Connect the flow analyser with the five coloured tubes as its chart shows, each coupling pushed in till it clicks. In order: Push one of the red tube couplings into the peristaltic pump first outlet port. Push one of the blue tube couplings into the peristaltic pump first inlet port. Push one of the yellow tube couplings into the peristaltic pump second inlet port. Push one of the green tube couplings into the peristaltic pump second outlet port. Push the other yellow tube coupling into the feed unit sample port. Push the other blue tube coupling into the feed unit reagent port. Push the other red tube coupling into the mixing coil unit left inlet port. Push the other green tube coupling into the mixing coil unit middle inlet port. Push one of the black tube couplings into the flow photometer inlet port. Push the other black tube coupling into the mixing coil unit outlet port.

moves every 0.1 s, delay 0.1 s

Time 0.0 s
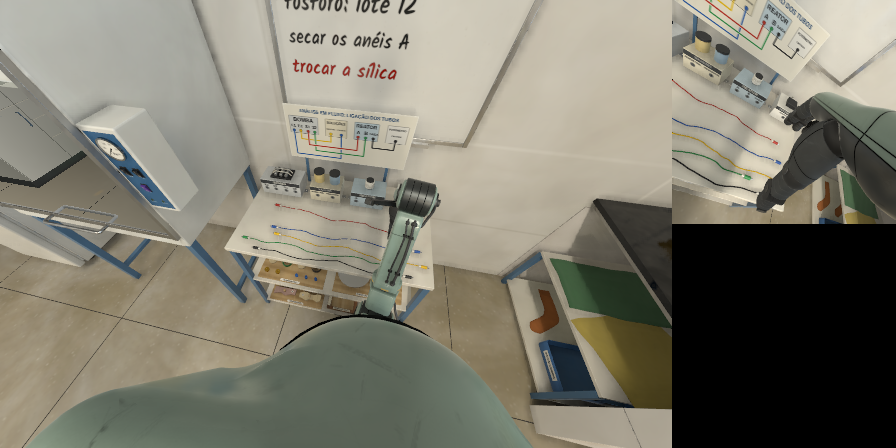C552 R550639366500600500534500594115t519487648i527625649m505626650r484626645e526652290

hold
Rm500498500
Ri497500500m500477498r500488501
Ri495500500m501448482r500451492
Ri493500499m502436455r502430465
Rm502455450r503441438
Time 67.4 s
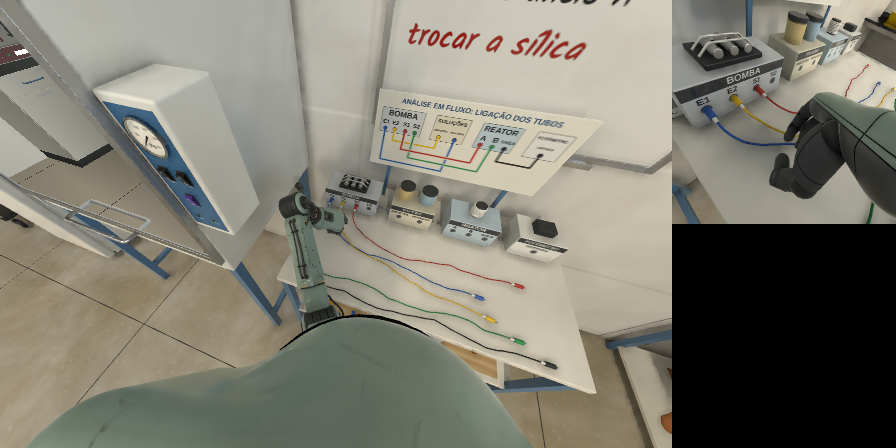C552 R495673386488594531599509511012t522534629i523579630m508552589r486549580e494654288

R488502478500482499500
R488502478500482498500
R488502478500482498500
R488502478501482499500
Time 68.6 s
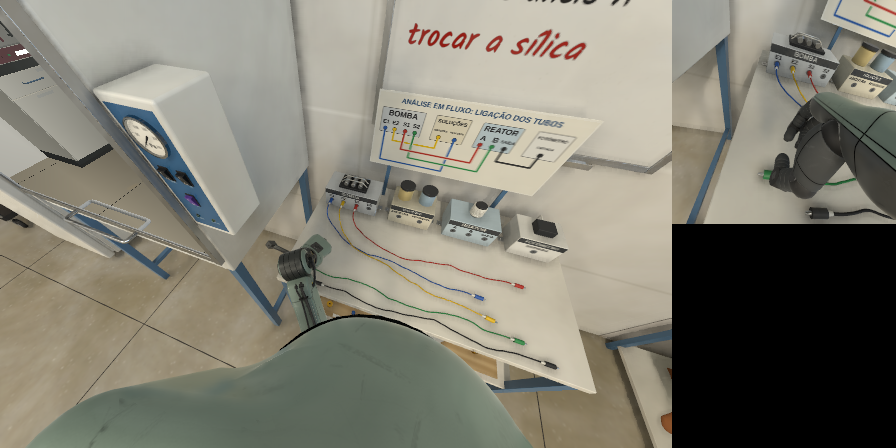C552 R477677353475595517558501581012t522534629i523579630m508552589r486549580e505664248

R488510477500486500500
R492508484500491500500
hold
R500501499500499501500
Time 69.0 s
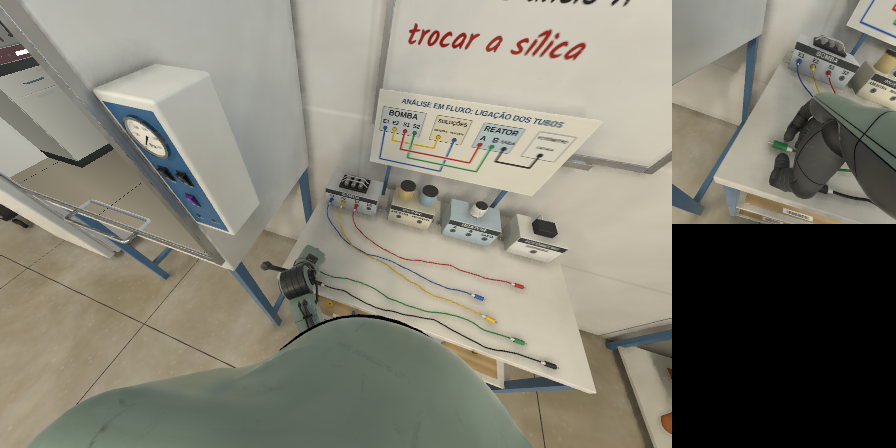C552 R473681345474596513543500590012t522534629i523579630m508552589r486549580e510664238

hold
hold
R502502505
R505506512
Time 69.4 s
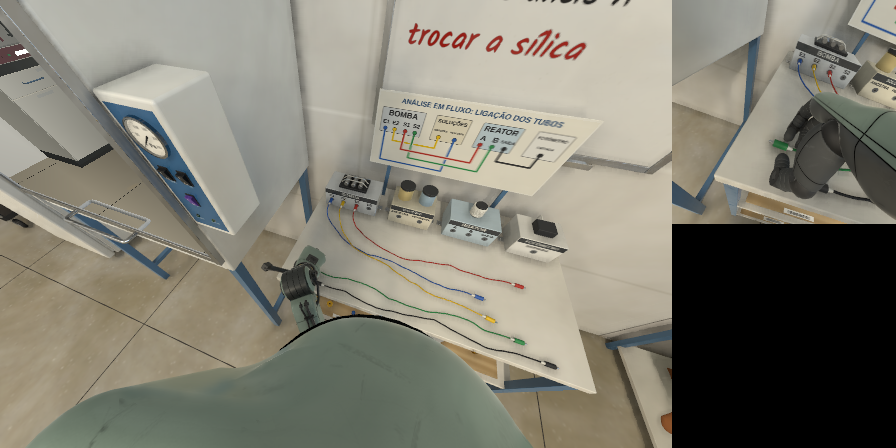C552 R473681345473595513543500590012t522534629i523579630m508552589r486549580e510664237

R506510513
R504513508
R502513502500500499500t500504500i500496500
R501510500t500505500i500495500
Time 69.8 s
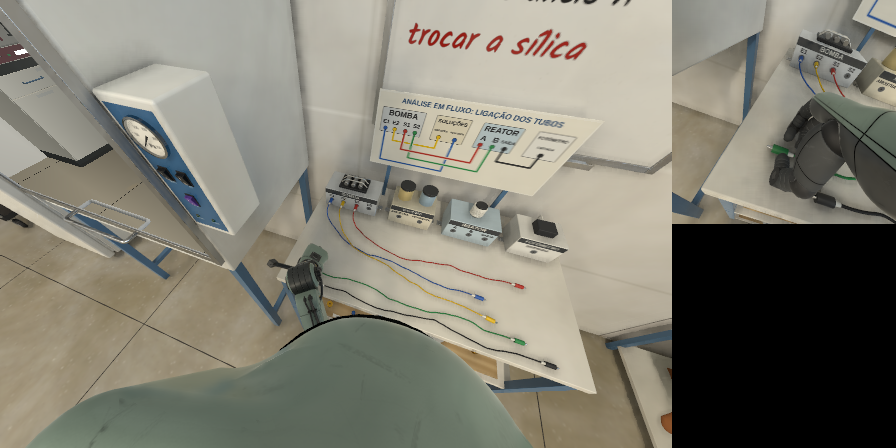C552 R475686349473595512543501590012t522534629i523578631m508552589r486549580e509664238

R500506500i500495500
Ri501495500
Ri501495500
Ri501495500
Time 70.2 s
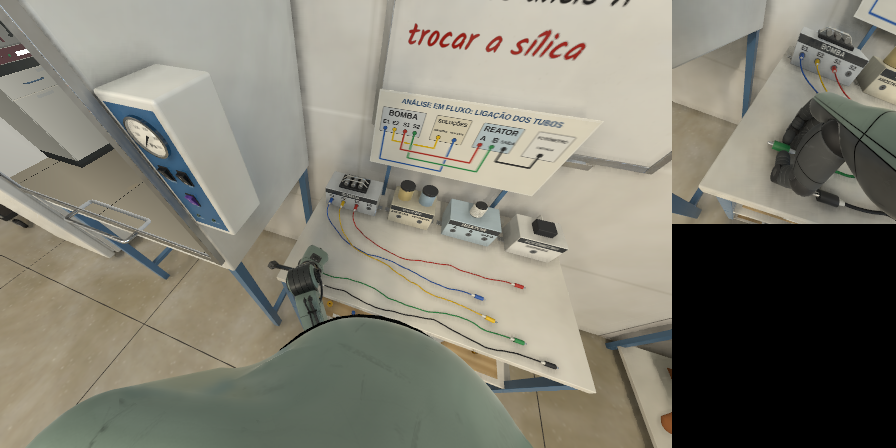C552 R475687349473596512543500590004t522539628i524572631m508552589r486549580e509664238

Rt500502501i500495500
Rt500498501i499500500
Rt500502499i500498498m500500499r500500499
Rt500505498i501495497m500500496r500500496
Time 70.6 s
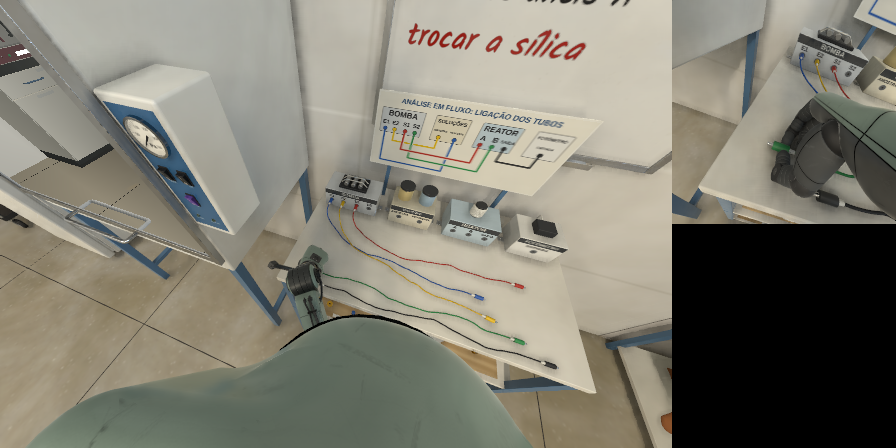C552 R475687349473596513543500590003t522539628i524569631m508552589r486549580e509664238

Rt501508497i502492496
R500494500500501501500t502515493i503487492m500500496r500500496
R501483500500504503500t503523487i504480486m500500496r500500497
R503474502499508506500m500500496r500500497
